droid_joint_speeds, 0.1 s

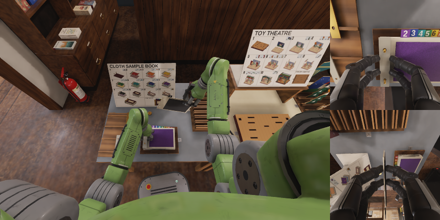R joints 13 -18 73 57 144 145 -53, 487 -206 1021, 6 34 -94, -99 17 0, 0, tips 19 -8 146, 18 7 146, -18 8 146, -18 -8 146. L joints -25 -27 53 68 141 116 -115, 388 56 860, 0 0 -100, -20 -98 0, 18, tips 18 16 146, 18 -18 146, -18 -17 146, -18 17 146. Torso joints 821. Base. Head -10 60. Camera 98 -12 1651, 49 -9 -87, -17 -98 0

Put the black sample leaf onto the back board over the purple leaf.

[0.00, 0.00, 0.00, 0.00, 0.00, 0.00, 0.00, 1.00, 0.000, 0.000, 0.000, 0.000, 0.000, 0.000, 0.000, 0.000, 0.000, 0.000, 0.000, 0.000, 0.00, 0.03, -0.06, -0.02, 0.04, -0.07, 0.04, 0.97, 0.000, 0.000, 0.000, 0.000, 0.000, 0.000, 0.000, 0.000, 0.000, 0.000, 0.000, 0.000, 0.000, 0.000, 0.000, 0.00, 0.00, 0.00]
